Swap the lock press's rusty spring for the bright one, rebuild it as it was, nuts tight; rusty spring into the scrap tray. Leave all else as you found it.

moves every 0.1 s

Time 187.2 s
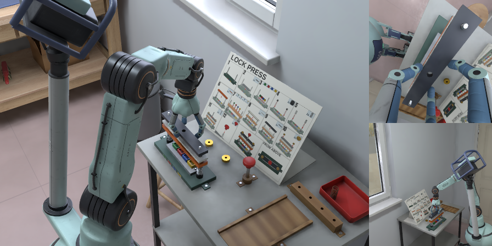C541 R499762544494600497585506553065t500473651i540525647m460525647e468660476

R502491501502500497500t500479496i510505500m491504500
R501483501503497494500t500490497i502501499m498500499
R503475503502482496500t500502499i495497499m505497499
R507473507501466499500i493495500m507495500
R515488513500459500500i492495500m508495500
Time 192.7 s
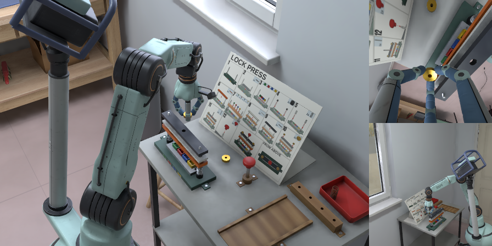C541 R501760565500600500416500445023t500480646i516509646m482510646e473666489

R470461500500472500500i487494494m513493494
R469464500500472500500
R472476500500477501500
R479492501500484501500
R487505501499488501500
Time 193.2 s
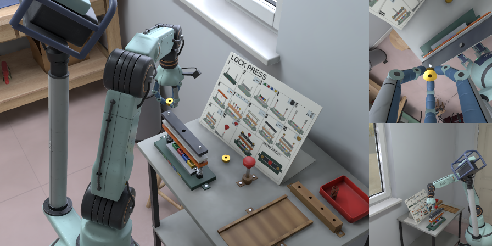C541 R486748565500600500446500416023t500480646i516509646m482511646e467662482

R494511500499490500500
R498509500500495500500
hold
Rt500507497i489495495m511493495
Rt500506498i491496496m509495496
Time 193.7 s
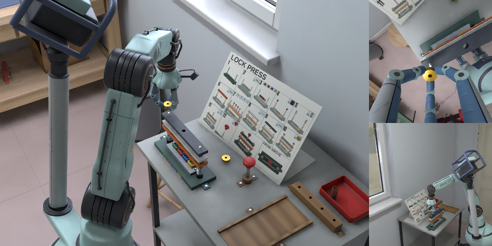C541 R485751565500600500452500412023t500480646i516509646m482511646e467662483

R501501500
R501508500
R501515499
R501516499
R500513500500501500500
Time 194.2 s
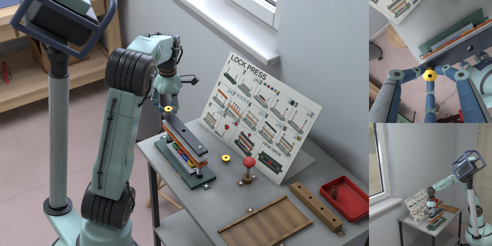C541 R486757564500600500452500412024t500480646i516509646m482510646e468663484

R500507500500508500500
R500502500500517500500
R500501500500527500500t500507497i489495495m510493495
R500501499500537500500t500506497i491496496m509494496
R499501499500548500500t500507497i489496495m510493495
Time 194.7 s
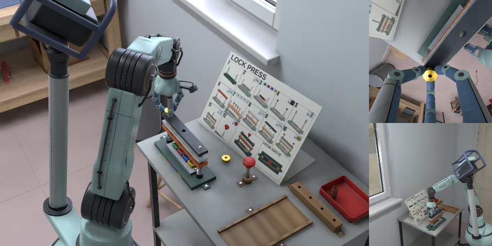C541 R486758564500600500416500445024t500480646i516509646m482511646e468663485

R499501500500556500500t500508496i488495494m512492494
R499500500500558500500t500510496i487494494m513492494
R499500500500559500500
R500501500500559500500i487495494
R500501500500559501500
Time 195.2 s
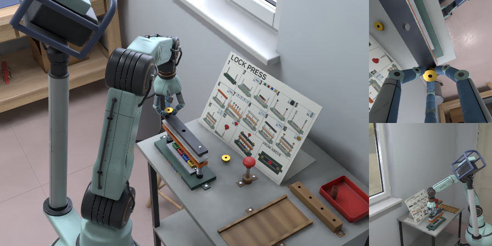C541 R485758564500600500413500550023t500481646i516509646m482511646e468663485

R499500500500560501500
R500500500500560500500
R500501501500561500500
R500501501500559500500
R500501501500560500500
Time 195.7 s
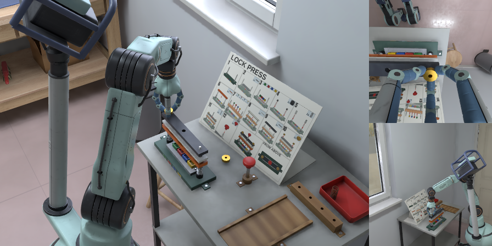C541 R485758565500600500506500600023t500481646i516509646m482511646e468663485

R500501501500560500500
R501500500500561500500
R501500500500560500500
R501501500500559500500
R501501500501560500500
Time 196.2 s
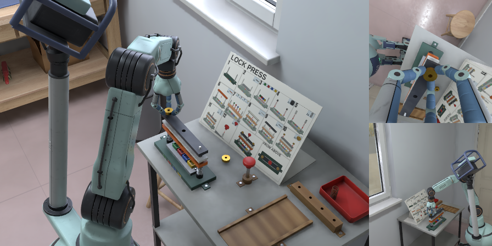C541 R485758565500600500593500537023t500481646i516509646m483511646e468663486

R501501500501559500500
R501500500500560501500t500509496i486495493m512491493
R501501500500559501500
R501501499500560500500
R500500499500561500500
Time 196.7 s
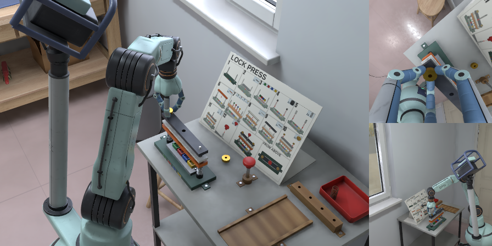C541 R486758565500600500573500432023t500480646i516509646m482510646e468663486

R500500499500559500500
R500500499500559500500
R500501499500555500500
R500500499500535500500
R500500500500513500500i486496494
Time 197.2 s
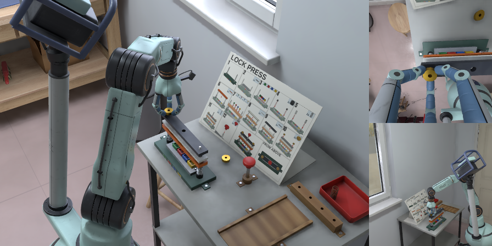C541 R486758565500600500497500400023t500480646i516509646m482510646e468663485

Rt500508497i488497496m511493495
Rt500506498i491498497m509494496
Rt500504498i493498497m507495497
R500501500500498500500t500502499i497499499m502498499
R500501500500493500500t500499500i501500500m499500500
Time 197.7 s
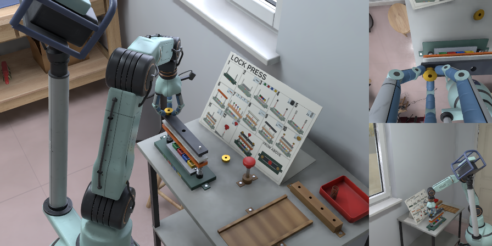C541 R486758565500600500499500400025t500480646i516510646m481511646e468663485

R500501500500473500500t500497500i503501500m498502500
R499501500500452500500t500496500i504502500m497502500
R499500500500442500500
R500499500500442500500i504502500
R500500500500441499500t500499500i503502500
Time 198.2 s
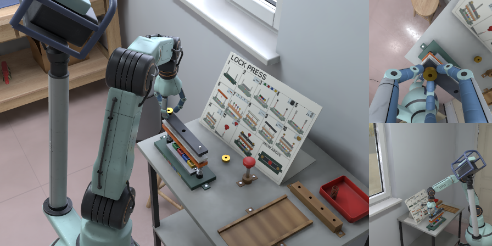C541 R486758565500600500579500438033t500475646i521512646m478512646e468663485

R500500500500440499500t500499500m499501500
R499500500500441500500t500498500
R499500500500440500500i501501500
R500500500500440500500
R500500500500440500500
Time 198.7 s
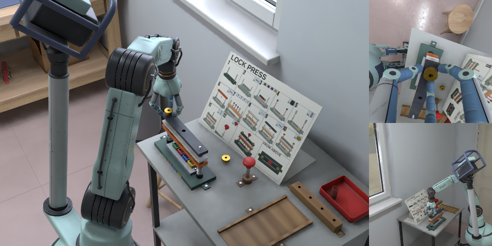C541 R485758565500600500594500534037t500473646i523513647m477513646e468663485

R500500500500440500500
R500500500499441500500
R500500500499441500500
R500500500500441500500
R500500500500441500500
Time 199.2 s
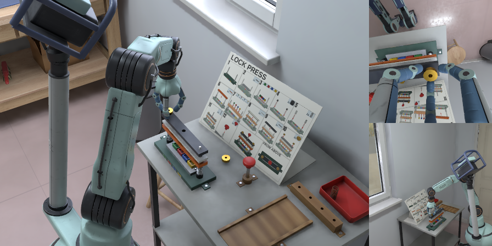C541 R485758565500600500512500599037t500473646i523513647m477513646e468663485

R500500500500440500500
R500500500500440500500
R500500500500440500500
R500500500500439499500
R500500500500440499500
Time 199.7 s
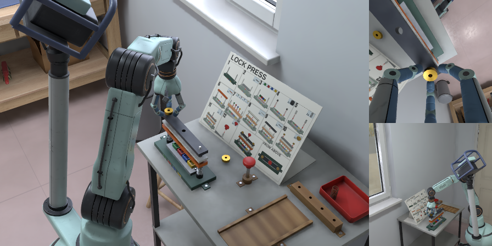C541 R485758565500600500410500543037t500473646i523513647m477513646e468663485

R500500500500441500500
R500500500500441500500
R500500500500441500500
R500500500500441500500
R500500500500440500500
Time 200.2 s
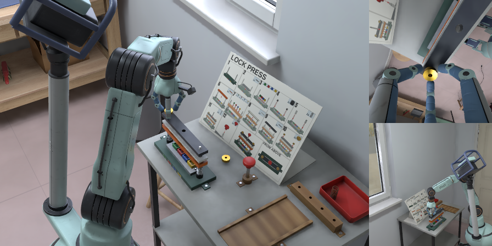C541 R485758565500600500422500438037t500473646i523513647m477513646e468663485

R500500500500445500500
R500500500500466500500
R500500500500488500500
hold
hold
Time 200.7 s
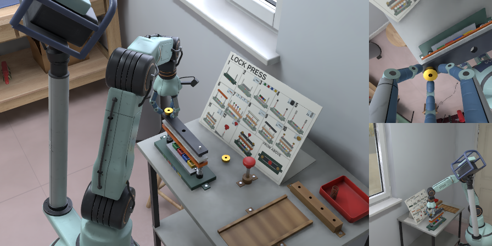C541 R485758565500600500454500411037t500473646i523513647m477513646e468663485

R500500500500502500500t500504500i496497500m504498500
hold
R500500500500502500500m504498500
R500500500500503500500t500504500i496498500m504498500
R500500500500504500500i496498500m504498500
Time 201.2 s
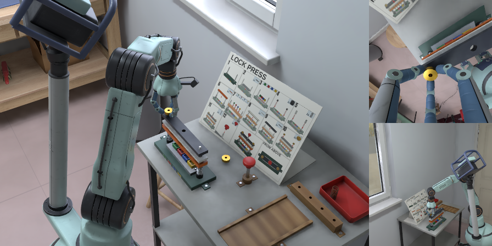C541 R485758565500600500451500413028t500478646i519511647m481511646e468663485

R500500500500504500500t500504501i496498500m504497500
R500500500500507500500t500501499i496498498m503498498
R500500500500513500500t500505497i491495495m508495495
R500501499500530500500t500509495i486493492m512492493
R501500500500548500500t500510496m512492494
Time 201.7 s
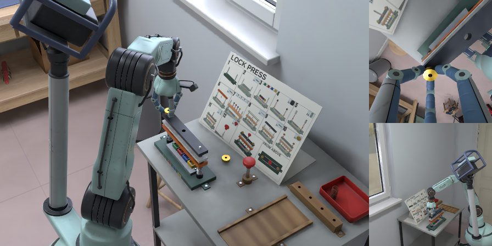C541 R485758565500600500423500436024t500479646i517509646m483509646e468663485

R501500500500556500500m512493494
R500500500500559500500
R500499500500559500500i488493494
R500500499500558500500
R500500499500558500500
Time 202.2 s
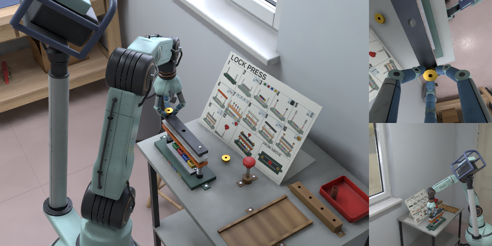C541 R485758565500600500404500529024t500480646i517510646m483510646e468663485

R500499499500559500500
R500500500500560500500
R500500500500559501500
R500499499500559501500
R500500499500558500500
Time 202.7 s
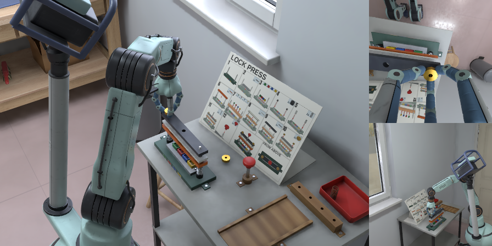C541 R486758565500600500482500598024t500480646i517510646m483510646e468663485

R500500500500558500500
R500499500500559500500
R500500500500558500500
R499500500500558500500
R499500500500559500500
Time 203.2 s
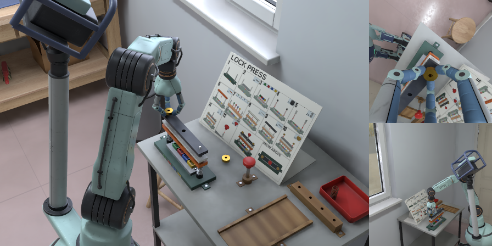C541 R485758565500600499585500553024t500480646i517510646m483510646e468663486

R500500500501559500500
R500500500501559500500
R500500500500559500500
R500500500500558500500
R500500500500558500500
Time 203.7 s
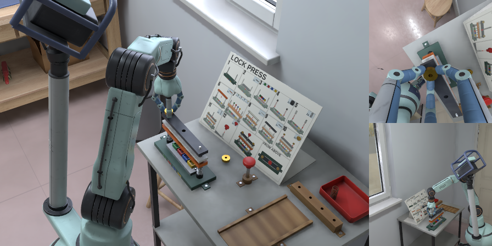C541 R485759565500600500586500449024t500480646i517509646m483510646e468663485

R500500500500558500500
R500500500500559500500
R500500500500559500500
R500500500500555500500
R500500500500534500500
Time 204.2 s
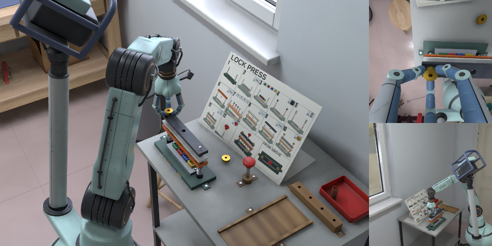C541 R485759565500600500500500400024t500480646i517509646m483510646e468663486

R500500500500513500500
hold
hold
R500499500500498500500t500507497i490494495m509495496
R500499500500492500500t500502499i497498499m503498499
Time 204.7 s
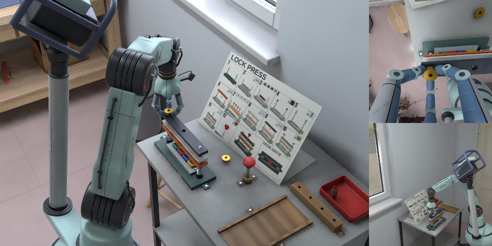C541 R485759565500600500497500400024t500480646i517510646m483510646e468663485

R500500500500473500500t500499500i501500500m499501500
R500500500500452500500t500497500i503501500m498502500
R500500500500442500500t500496500i503501500m497502500
R500500500500440500500t500497500
R500500500500440500500t500499500
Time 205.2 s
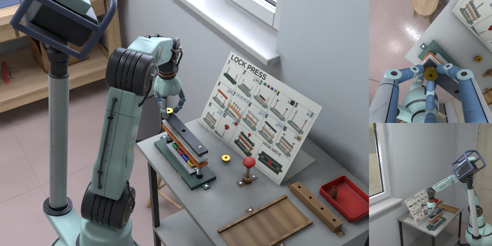C541 R485758565500600500571500429031t500476646i520511647m480511646e468663486

R500500500500440500500i502501500m499501500
R500500500500440500500t500499500m499501500
R500500500500441500500m499501500
R500500500500440500500i501501500m499501500
R500500500500440500500
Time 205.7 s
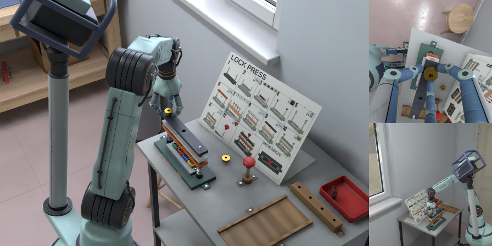C541 R485758565500600500590500543035t500475646i522512647m478513646e468663485

R501500500500439500500
R501500500500440500500
R500500500500441500500
R500500500500440500500
R500500500500441500500
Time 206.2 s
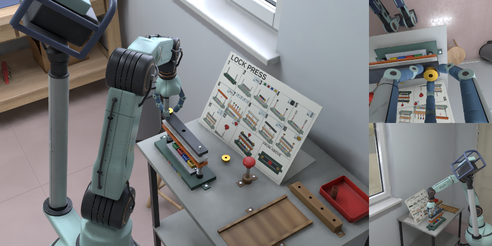C541 R485758565500600500511500599035t500475646i523513647m478513646e468663485

R500500500500440500500
R500500500500440499500
R500500500500441499500
R500500500500441500500
R500500500500439500500
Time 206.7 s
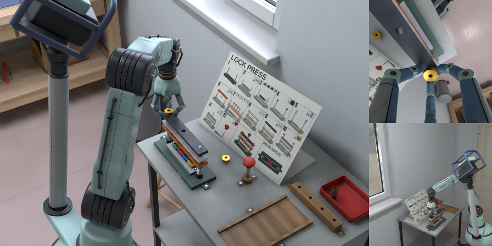C541 R486759565500600500410500543035t500475646i523513647m478513646e468663485

R500500500500440500500
R500500500500441499500
R500500500500441499500
R500500500500441500500
R500500500500441500500
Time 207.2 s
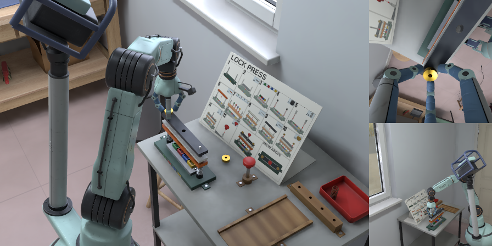C541 R486759565500600500422500438035t500475646i523513647m478513646e468663485

R500500500500444500500
R499500500500464500500
R500500500500488500500
hold
hold
R500500500500501500500t500504500i496498500m504498500
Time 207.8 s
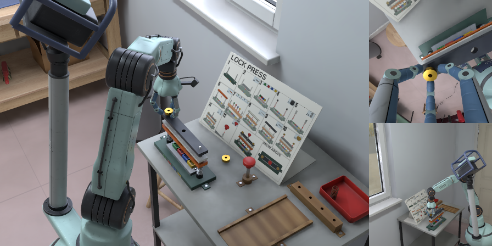C541 R485758565500600500455500411035t500475646i522513647m478513646e468663485

R500500500500502500500
R500500500500503500500i496498500m504498500
R500500500500504500500t500504501i496498500m504497500
R500500500500507500500i496498500m500499500
R500500500500513500500t500499500i496498500m499500500
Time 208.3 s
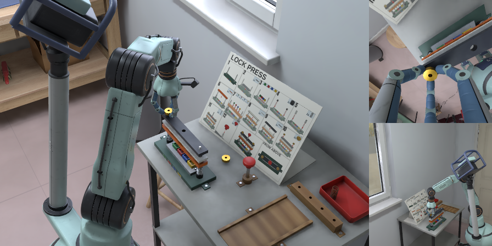C541 R485758565500600500448500415026t500479647i518510647m482511647e468663485

R500500500500531500500t500503498i496498498m504497498
R500500500500548500500t500507497i492496496m510494496
R500500500500557500500t500510496i489495494m512493495
R499500500500558500500t500510496i488495494m511493495
R499500500500559500500t500510496i486495493m512491494
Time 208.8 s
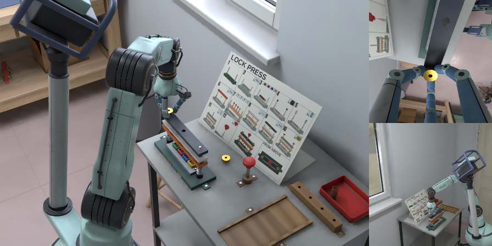C541 R485759565500600500401500483024t500480646i517508646m483511646e468663485

R500500500500558500500t500511495
R500500500500559500500i485496493
R500500500500559501500
R500500500500558501500m512490493
R500500501500559500500
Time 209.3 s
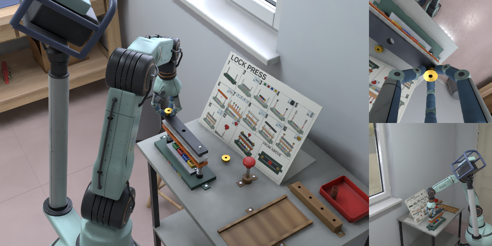C541 R485759564500600500432500573023t500481646i517508646m483511646e468663485

R500500501500559500500
R500500500500559500500
R501500500500559500500
R501500500500560500500
R501500500500559500500
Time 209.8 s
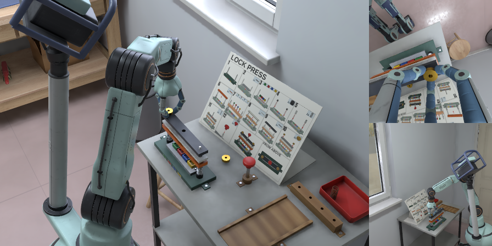C541 R485759565500600500544500590023t500481646i517508646m483511646e468663486

R501500500500559500500
R501500500501558500500
R501500499501560500500
R501500499500560501500t500510496i485497493
R501500499500558501500
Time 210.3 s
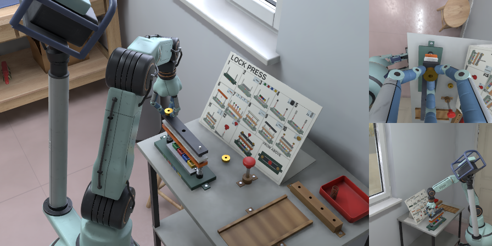C541 R485759565500600500600500501023t500480646i517508646m483511646e468663486

R500500499500559500500
R500500499500559500500
R500500499500559500500
R500500499500558500500
R500500499500559500500
